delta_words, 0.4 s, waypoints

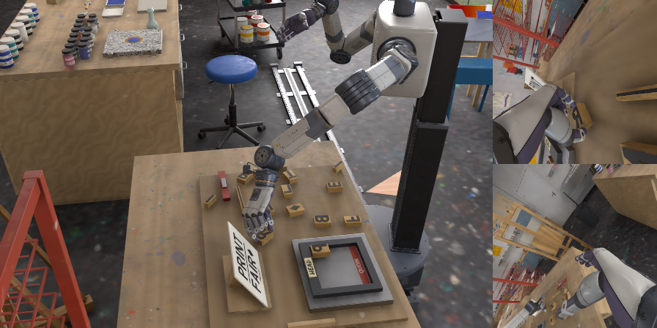R 160 732 1879, -26 14 -95, -89 35 29, 96, tips 15 -12 123, 21 106 124, 4 106 125, -13 107 122, -28 104 102. L 28 1055 1116, 30 89 -33, 71 3 71, 30, tips 15 -15 124, 15 -76 125, 6 -43 72, -10 -41 64, -22 -39 58. Base. Camera 1092, -1 58 81, 100 2 0

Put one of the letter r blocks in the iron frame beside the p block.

R right 0 L right 2 up 60 near 2 tipaway 0 close 16t501487499i501512498m500500496r500500496l501500497 B500500500
